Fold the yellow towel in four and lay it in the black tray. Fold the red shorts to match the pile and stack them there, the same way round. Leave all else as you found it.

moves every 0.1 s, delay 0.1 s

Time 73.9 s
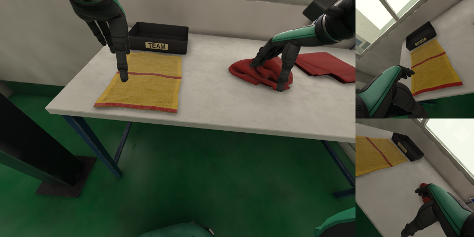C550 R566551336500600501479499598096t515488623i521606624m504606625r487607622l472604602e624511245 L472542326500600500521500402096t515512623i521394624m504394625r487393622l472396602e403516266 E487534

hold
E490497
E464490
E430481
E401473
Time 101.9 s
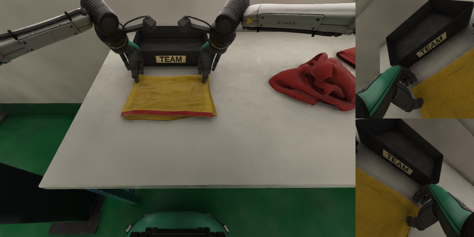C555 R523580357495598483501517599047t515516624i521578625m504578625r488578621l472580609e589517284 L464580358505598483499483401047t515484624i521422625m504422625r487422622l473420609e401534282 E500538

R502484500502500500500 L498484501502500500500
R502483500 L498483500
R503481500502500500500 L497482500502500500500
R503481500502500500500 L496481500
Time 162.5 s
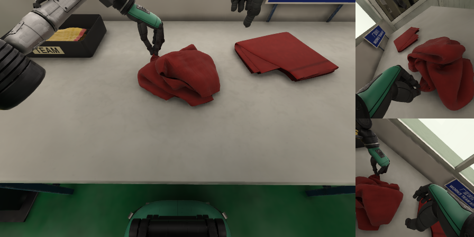C558 R536532340495600500493500600057t515511625i521583625m504583625r487583622l472586609e606497262 L480572369503600491401502485000t516462625i522448626m502451625r488453622l472451609e429535295 E500541

L499499500
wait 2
L498496500500499500500
L495493500500498499500
L492488500501498498500
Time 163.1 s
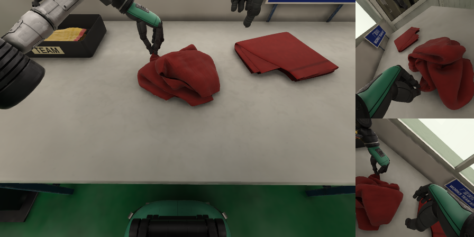C558 R536532340495600500493500600057t515511625i521583625m504583625r487583622l472586609e606497262 L479571369503600491401502484000t516462625i522448626m502451625r488453622l472451609e429535295 E500541

L491485500501497498500
L489481500501496498500
L488478499500496498500
L488477499500496497500e487491496
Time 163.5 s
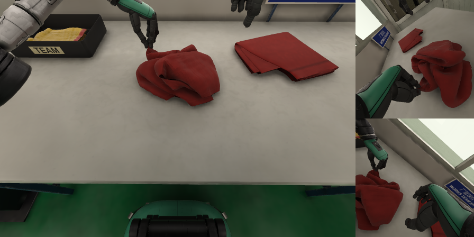C558 R536532340495600500493500600057t515511625i521583625m504583625r487583622l472586609e606497262 L475565370506600493402505480000t516461625i522448626m502451625r488453622l472451609e425534294 E500541

L489477499500496497500
L489478500501495497500
L490477500501495497500
L491477500501495497500i496524489
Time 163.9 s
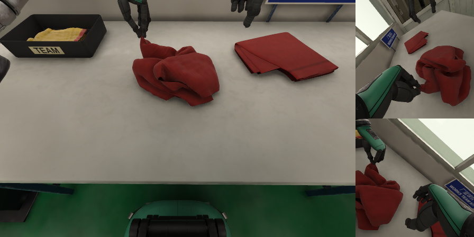C558 R536532340495600500493500600057t515511625i521583625m504583625r487583622l472586609e606497262 L470556370511599494404509474000t516460625i522448626m502453624r488453622l472451609e420531292 E500541

L492476499501495496500
L493476498502495496500
L493477497503495496500
L492477496503495496500
